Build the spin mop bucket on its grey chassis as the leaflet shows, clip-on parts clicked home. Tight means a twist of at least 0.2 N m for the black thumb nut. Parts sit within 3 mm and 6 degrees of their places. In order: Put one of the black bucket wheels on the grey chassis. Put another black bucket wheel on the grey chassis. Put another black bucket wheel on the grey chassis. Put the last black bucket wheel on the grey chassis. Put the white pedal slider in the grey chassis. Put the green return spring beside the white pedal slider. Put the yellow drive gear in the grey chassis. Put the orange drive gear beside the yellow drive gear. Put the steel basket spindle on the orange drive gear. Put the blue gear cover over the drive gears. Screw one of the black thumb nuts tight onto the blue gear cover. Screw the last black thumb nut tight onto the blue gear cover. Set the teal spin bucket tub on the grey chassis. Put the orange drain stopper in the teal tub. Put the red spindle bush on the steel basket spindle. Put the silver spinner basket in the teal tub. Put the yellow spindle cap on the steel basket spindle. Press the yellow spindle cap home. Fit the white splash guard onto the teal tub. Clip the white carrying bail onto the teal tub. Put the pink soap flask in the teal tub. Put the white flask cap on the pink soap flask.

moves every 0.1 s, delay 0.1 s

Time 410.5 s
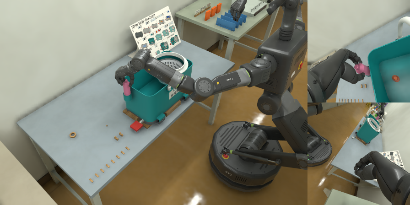C545 R647714670500600500430501429000t516543624i524552625m506549625r490542560l479540555e730685663 L467717504500600501590500456030t515478624i524433625m506433625r490457556l478459551e557695468

L501512499
Rt500503499 L501513499
L501511500
L501508500
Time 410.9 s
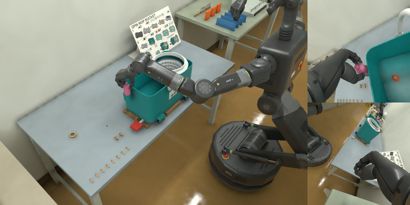C545 R647714670500600500430501429000t516543624i524552625m506549625r490542560l479540555e730685663 L467723504500600501590500456030t515478624i524433625m506433625r490457556l478459551e558697467

L501504500
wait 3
L501499500t500494499i499503499m500502499
Lt501500500i500501500m500501500
Lt500501500i500499500m500499500
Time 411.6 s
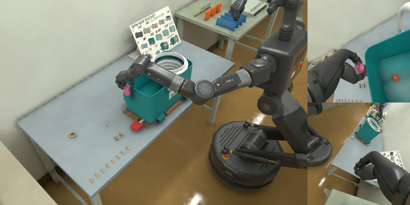C545 R647714670500600500430501429000t516543624i524552625m506549625r490542560l479540555e730685663 L467725504500600501590500456030t515478624i524433625m506433625r490457556l478459551e558698466

Lt500501500i500498500m500498500
Lt500502500i500497500m500497500
Lt500503500i500497500m500497500
Lt500505500i500493500m500493500r500502504l500500502
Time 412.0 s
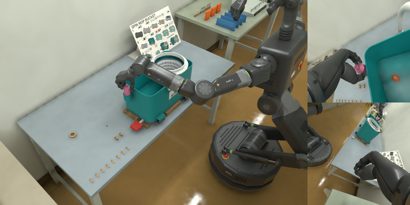C545 R647714670500600500430501429000t516543624i524552625m506549625r490542560l479540555e730685663 L467725504500600501590500456034t516480624i524431626m507431625r490457556l478459551e558698466

Lt500502500l500501503
Lr500502507l501502506
Ll500501503
L501493500t499502500i500497500m500497500
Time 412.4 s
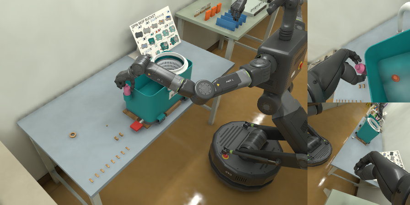C545 R647714670500600500430501429000t516543624i524552625m506549625r490542560l479540555e730685663 L467725504500600501590500456044t516483624i524424626m507424625r490459560l478460554e558698466

L501483499r500500502l500500502
L502470500r500500502
L503459501r500500502
L507451504r500500502l500500502
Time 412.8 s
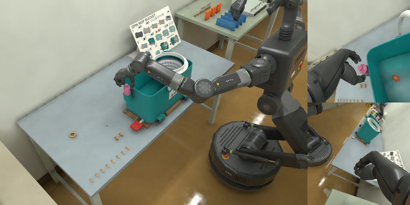C545 R647714670501600500430501429000t516543624i524552625m506549625r490542560l479540555e730685663 L467719504500600501590500456048t515485624i524422626m507421625r490459564l478460557e557696467

L513447507
L522450512
L532457517l501501501e502488496
L540466521e504493490
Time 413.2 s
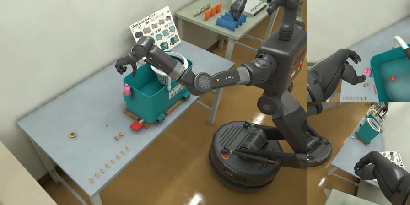C545 R647714670501600500430501429000t516543624i524552625m506549625r490542560l479540555e730685663 L472700507500600501590500456049t515485624i524422626m507421625r490459566l478460559e556689471

L545476524e505499488
L548484527e505501488
L549490528
L549494528
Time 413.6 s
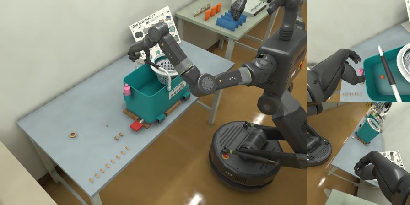C545 R647714670501600500430501429000t516543624i524552625m506549625r490542560l479540555e730685663 L489689517500600501590501457049t515485624i524422626m507421625r490460566l479461560e558688467

L550498528
L551499528
L551499529
L550499529
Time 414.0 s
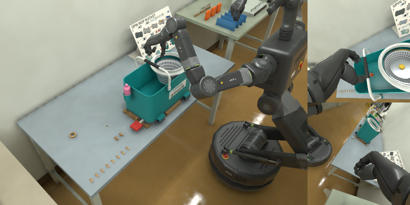C545 R647714670500600500430501429000t516543624i524552625m506549625r490542560l479540555e730685663 L508687528499600501590501457049t515485624i524422626m507421625r490460566l479461560e559689464

L550500529
L550500528e494495515
L551499528e494490516
L550498527e496482514
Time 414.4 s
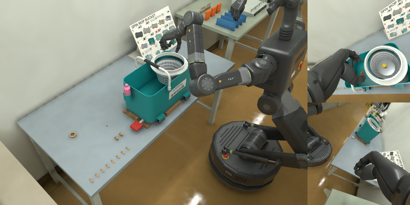C545 R647714670500600500430501429000t516543624i524552625m506549625r490542560l479540555e730685663 L528688540500600501590501457049t515485624i524422626m507421625r490460566l479461560e557689468

L550499527e497476515
Re501499500 L549500527e498472517
L549503527e499472521
L548506527e501469522
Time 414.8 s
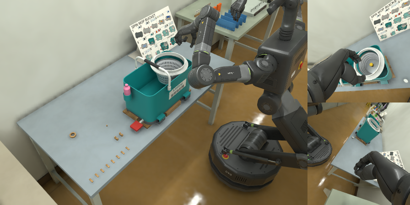C545 R647714670500600500430501429000t516543624i524552625m506549625r490542560l479540555e730685663 L548688552500600501590501457049t515485624i524422626m507421625r490460566l479461560e556680474

L548512527e504465521
L545520525e503472523
L541528522e499485528
L533538517e496499530
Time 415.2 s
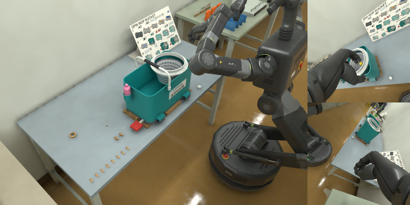C545 R647714670500600500430501429000t516543624i524552625m506549625r490542560l479540555e730684663 L567693563499600501590501457049t515485624i524422626m507421625r490460566l479461560e557667483

L524545513e494507524
L514550507
L507553503
L503555500
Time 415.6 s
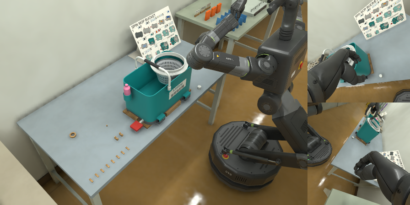C545 R647714670500600500430500429000t516543624i524552625m506549625r490542560l479540555e730685663 L578710570500600501590500457049t515485624i524422626m507421625r490460566l479461560e554669494

L501555499
L500555498500500500500e494529505
L500556499e495528506
L501554499e496529507
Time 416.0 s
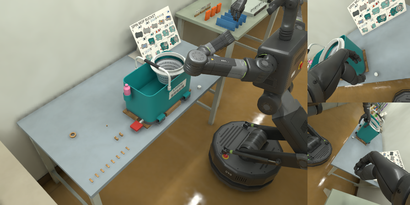C545 R647714670500600500430501429000t516543624i524552625m506549625r490542560l479540555e730685663 L578734570500600500590500457049t515485624i524422626m507421625r490460566l479461560e551681497

L501555499e497532507
L500553499e499531506
L500551499e500534504
L500543499
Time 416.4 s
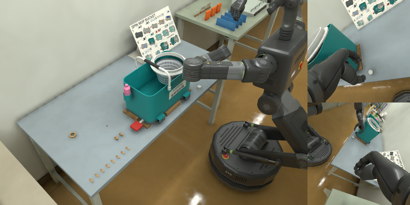C545 R647714670500600500430500429000t516543624i524552625m506549625r490542560l479540555e730684663 L579756570500600500590500456049t515485624i524422626m507421625r490460566l479461560e550693500

L500534498500500500500
L500521499
L500510499
hold
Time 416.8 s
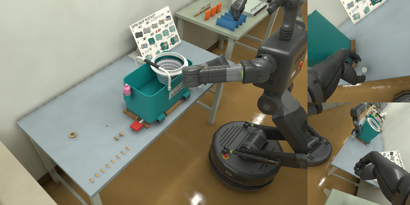C545 R647714670500600500430501429000t516543624i524552625m506549625r490542560l479540555e730684663 L579771570501600500590500456049t515485624i524422626m507421625r490460566l479461560e551703501

hold
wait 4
L499499498
hold
hold
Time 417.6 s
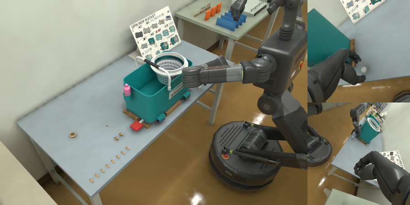C545 R647714670500600500430500429000t516543624i524552625m506549625r490542560l479540555e730684663 L578772570500600500590500456049t515485624i524422626m507421625r490460566l479461560e551703500

hold
L501508499t500495500i500505500m500505500
L501516499
L501519499t500495500i500505500m500505500
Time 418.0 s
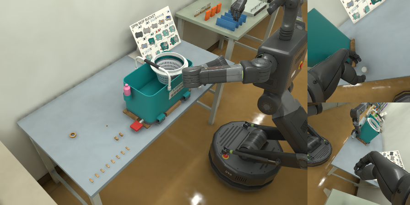C545 R647714670500600500430500429000t516543624i524552625m506549625r490542560l479540555e730684663 L578773570500600500590500456047t515485624i524422626m507422625r490460566l479461560e551704500

L500516500t500496500i500506500m500505500
L500512499t500496500i500506500m500505500
L500506499t500496500i500506500m500505500
Rt500502499 L500502499t500496500i500506500m500505500
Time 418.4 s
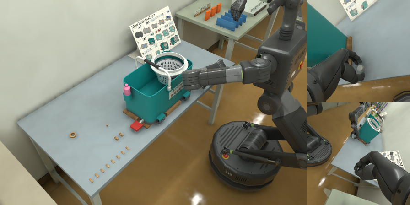C545 R647714670500600500430500429000t516543624i524552625m506549625r490542560l479540555e730684663 L578780570500600500590500456034t515479624i524430626m507429625r490460566l479461560e552708501

Lt500496500i500506500m500505500
Lt500496500i500506500m500505500
Rt500503499 Lt500496500i500506500m500505500
Lt500495500i500506500m500505500
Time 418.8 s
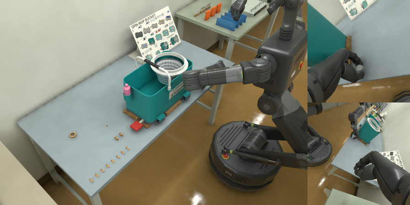C545 R647714670500600500430500429000t516542624i524552625m506549625r490542560l479540555e730684663 L578781570500600500590500456022t515474624i524438626m507435625r490460566l479461560e552709501

Lt500499500i500502500m500505500
Lt500496499i499503499m500502499
Lt501487497i499506498m499504498r500500498l500499498
Lt502480494i498509496m499507496r500500497l501500497
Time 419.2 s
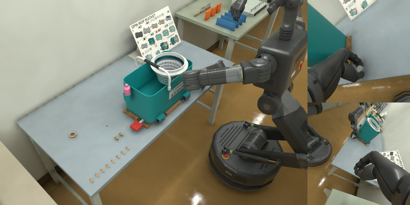C545 R647714670500600500430500429000t516542624i524552625m506549625r490542560l479540555e730684663 L578781570500600500590500456019t515474625i524441626m507439626r490460566l479461560e552709501

Lt502485496i499507497m500506497l501500497
Lt502484496i498509497m500508497r500500497l501500497
Lr500500497
Lr500500497l500500498
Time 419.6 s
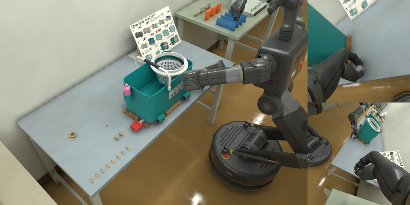C545 R647714670500600500430500429000t516542624i524552625m506549625r490542560l479540555e730684663 L578781570500600500590500456016t515471624i524441625m506439625r490460563l479461556e552709501

L500492499t502483495r500500497l500500498e499493502
L500480499i498510497l500500498
L500465499500499500500t502482495r500499497l500499498
L500453499500498500500m500509496l500499498
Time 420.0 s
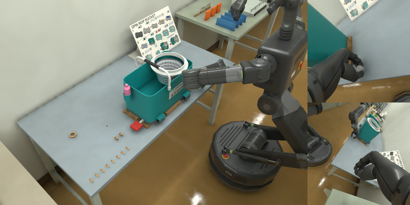C545 R647714670500600500430501429000t516542624i524552625m506549625r490542560l479540555e730684663 L578777570500600500590500456016t515471624i524442626m506439625r490460560l479461554e551706501

L500445499500497500500t503481494e497470499
L501441499500497500500t503479494i498511496m499510496r499499498l500499499e498466500
L501441499500496500500t503479493e500466501
L500442499500496500500l500499499e502467501
